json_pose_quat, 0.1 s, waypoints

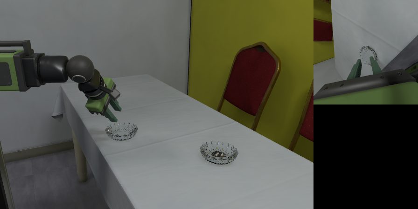R 140 614 878, -45 48 -76, 52 -55 -66, 31. Camera 1003 364 1246, -85 40 -35, 43 90 0
{"arm": {"position": [0.140, 0.614, 0.878], "rotation": [0.325, -0.871, -0.346, 0.129], "gripper": 0.031}}

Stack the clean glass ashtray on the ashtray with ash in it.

{"arm": {"position": [0.140, 0.614, 0.850], "rotation": [0.333, -0.868, -0.344, 0.133]}}
